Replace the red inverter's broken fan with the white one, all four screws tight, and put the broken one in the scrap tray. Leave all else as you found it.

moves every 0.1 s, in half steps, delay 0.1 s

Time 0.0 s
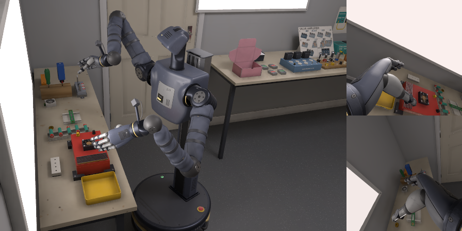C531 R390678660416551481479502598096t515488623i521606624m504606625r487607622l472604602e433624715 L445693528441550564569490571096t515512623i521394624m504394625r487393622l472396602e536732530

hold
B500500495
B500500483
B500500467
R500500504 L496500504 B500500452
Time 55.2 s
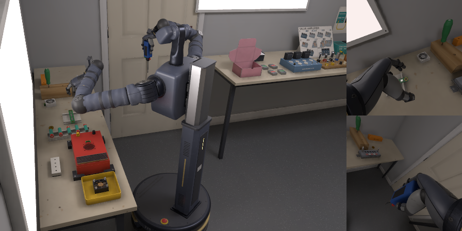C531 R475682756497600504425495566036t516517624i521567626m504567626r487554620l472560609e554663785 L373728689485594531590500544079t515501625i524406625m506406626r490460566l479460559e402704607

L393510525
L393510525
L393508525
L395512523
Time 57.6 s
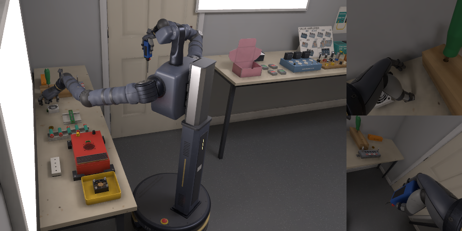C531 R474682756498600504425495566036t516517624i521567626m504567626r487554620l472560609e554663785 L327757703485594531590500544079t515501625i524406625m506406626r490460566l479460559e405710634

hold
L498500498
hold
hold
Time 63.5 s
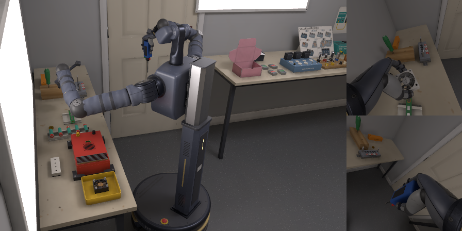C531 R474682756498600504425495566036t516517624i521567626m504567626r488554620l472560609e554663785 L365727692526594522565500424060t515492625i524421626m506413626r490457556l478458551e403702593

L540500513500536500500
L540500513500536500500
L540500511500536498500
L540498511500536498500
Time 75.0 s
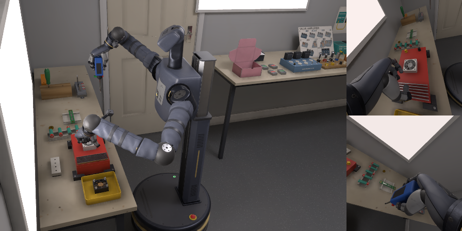C531 R411682673495600501402495481036t516517624i521567626m504567626r488554620l472560609e437663753 L425726555516597519576500435020t516477607i517429608m506457574r490460566l479461560e508703512

Ri499475491r500498498 L533498455492464502500t500503500i501504500m501500500r500500501l500501500e574472486
L533496455492466502500t501496500i501505500m500500501
L531498455492466504500t500500499i500503499m500500501r500499500l501500500
Rr501496498 L529504459492466504500t500495498i500505498m500500497r500500497l500499498
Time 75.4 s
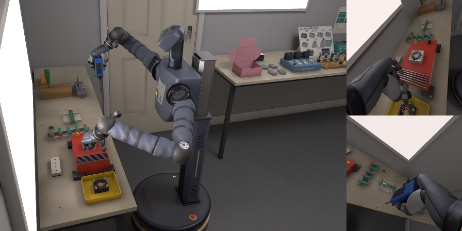C531 R411682673495600501402495481036t516517624i521567626m504567626r488554619l472560609e437663753 L432726545509598517591499458016t517476607i518434608m507457574r490460566l479461559e524696509

L527510463492464502500t500497500i500501500m500499500r499500500l500499500
L523516467492464500500m500500501r500500501l500500501
L519526471492466500500t500501501m500500502
L515536478492466500500t500498499i500504499m500500499r500500499l500500499
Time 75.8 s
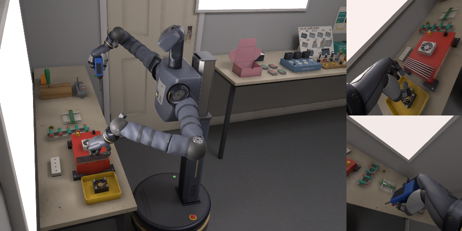C531 R411682673495600501402495481036t516517624i521567626m504567626r488554619l472560609e437663753 L437728536503599512599499485010t517471606i518436607m506456574r490460566l479461559e537690509

L514542484492464500500t501500500i499500500m499500500r499500500l500501500
L512546488492464500500t500497499i500503499m500500499r500500499l500500499
L510550488492466498500t500500501i500498501m500500501r500500501l500500501
Rt503541486r500497499 L508552488492466498500
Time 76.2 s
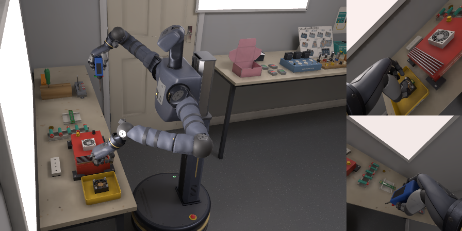C531 R411682673495600501402495481036t516517624i521567626m504567626r488554619l472560609e437663753 L440737532500600506599499512008t518470606i518437607m506457574r490460566l479461559e542688509

L508552490492468498500
L506548494494476500500
L504544496496488500500
L502530500
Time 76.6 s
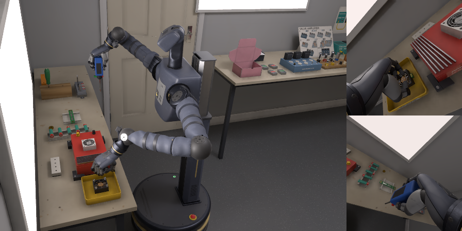C531 R411682673495600501402495481036t517517624i521567626m504567626r488554619l472560609e437663753 L442748529500600501594500534009t517470607i518436608m506457574r490460566l478461560e541691509

L500512500
hold
hold
L500500500
L500508498
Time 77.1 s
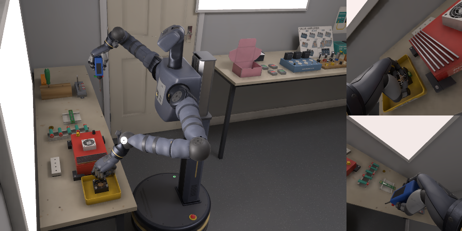C531 R411682673495600501402495481036t517517624i521567626m504567626r488554619l472560609e437663753 L442752529500600500594500535009t517470607i518436608m506457574r490460566l478461560e540692509

L500516496
L500514498
hold
hold
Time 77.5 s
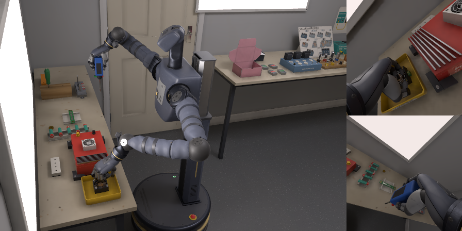C531 R411682673495600501402495481036t517517624i521567626m504567626r488554619l472560609e437663753 L442755528500600500594500535009t517470607i518436608m506457574r490460566l478461560e540693509

hold
Lt500495500i500505500
hold
Li500505500
Li501506500
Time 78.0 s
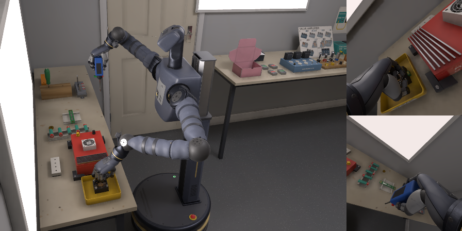C531 R411682673495600501402495481036t517517624i521567626m504567626r488554619l472560609e437663753 L442755529500600500594500535003t517466607i518440608m506457574r490460566l478461560e540693509

hold
Lt500498500i501506500
Lt500498499i500505499
Lt500501499i500501499
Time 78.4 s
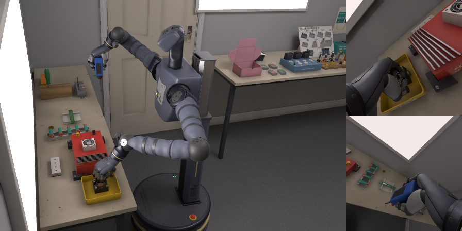C531 R411682673495600501402495481036t517517624i521567626m504567626r488554619l472560609e437663753 L442755529500600500594500535000t517465607i519445609m506457574r490460566l478461560e540693509

Lt501499498i501503498m500500498r500500498l501500498
Lm500500497r500500497
Lt500498499m500500497l501500497
Lm500500497r500500497
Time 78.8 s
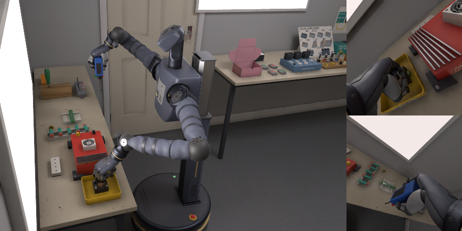C531 R411682673495600501402495481036t517517624i521567626m504567626r488554619l472560609e437663753 L442755529500600500594500535000t518465606i519446608m506456572r490460564l479461558e540693509

L500490500m500500497r500500497l500500498
L500470500t500498499r500499498l500499498
L500452500m500500498r500499498
L502444500
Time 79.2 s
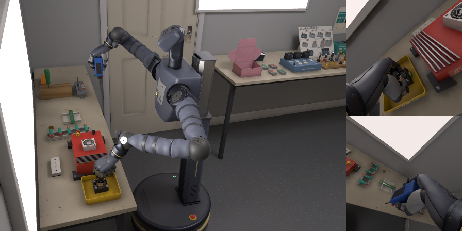C531 R411682673495600501402495481036t517517624i521567626m504567626r488554619l472560609e437663753 L442750529500600500594500535000t517465606i520446608m506456569r490460561l479460555e540692509

L500430500
L498410504
L485410520
L463430549e430530494
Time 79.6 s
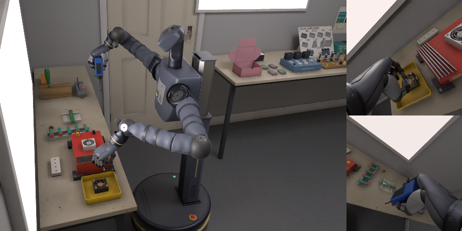C531 R411682673495600501402495481036t517517624i521567626m504567626r488554619l472560609e437663753 L441733529500600500593500536000t517465606i520446608m506456568r490459561l479460555e541689509

L446458570e394542499
L436484582e380544507
Rt501541486m500484493r500498499 L434498586
L434500588
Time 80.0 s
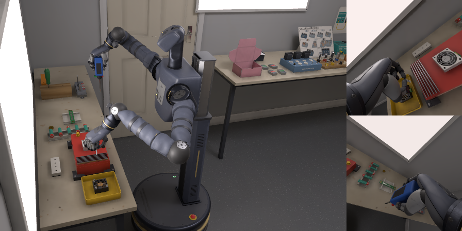C531 R411682673495600501402495481036t517517624i521567626m504567626r488554619l472560609e437663753 L429726545500600500594500535000t517465606i520446608m506456568r490459561l479460555e520697509

L434500588
L434502586
L440502580
L448506569
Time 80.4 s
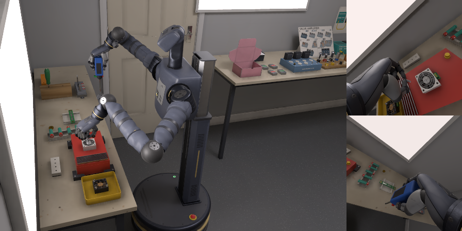C531 R411682673495600501402495481036t517517624i521567626m503567626r488554619l472560609e437663753 L415726565500600500594500535000t517465606i520446608m506456568r490459561l479460555e494705518

L458508557e439502538
L467508545
L479504529
L490502512
